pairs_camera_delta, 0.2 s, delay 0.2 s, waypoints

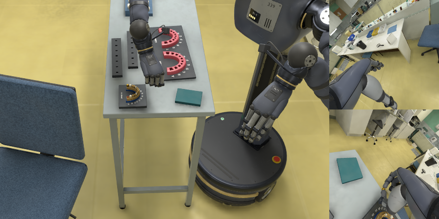R -34 -100 1520, -3 66 75, 48 67 -57, 0, tips 18 36 107, 18 56 108, 6 43 70, -9 40 63, -21 40 57. L 260 36 1103, -3 66 75, 73 -50 47, 96, tips 15 12 123, 21 -106 124, 4 -106 125, -13 -107 122, -28 -104 102. Base. Camera 1178, 3 -66 -75

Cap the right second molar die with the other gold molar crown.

R: position x=-48 y=+7 z=-9 rotation rx=-0.2 ry=+3.1 rz=+3.9 grip=+1 thumb thumb_x=+0 thumb_y=+1 thumb_z=+0 index index_x=+0 index_y=-2 index_z=-1 middle middle_x=+0 middle_y=+0 middle_z=+0 ring ring_x=+0 ring_y=+0 ring_z=+0 little little_x=+0 little_y=+0 little_z=+0 | L: position x=-1 y=+0 z=+0 | base forward=+0 left=+0 turn_left=+0.0
